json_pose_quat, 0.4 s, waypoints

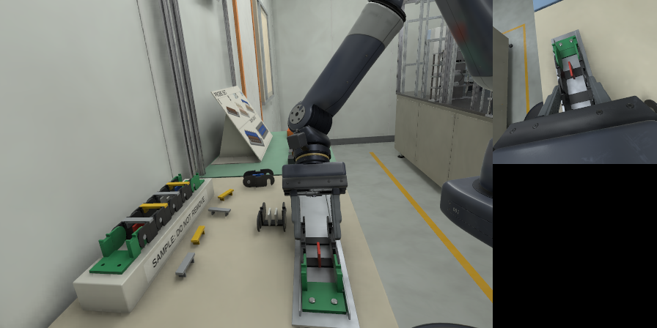R 499 37 915, 20 64 -74, 95 -30 -1, 53. Base. Camera 641 441 1179, -8 -95 -30, -99 12 -11
{"arm": {"position": [0.499, 0.037, 0.915], "rotation": [0.216, -0.754, -0.549, -0.288], "gripper": 0.053}, "base": [0.000, 0.000, 0.000]}

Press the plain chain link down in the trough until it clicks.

{"arm": {"position": [0.498, 0.037, 0.905], "rotation": [0.215, -0.754, -0.550, -0.288], "gripper": 0.044}}
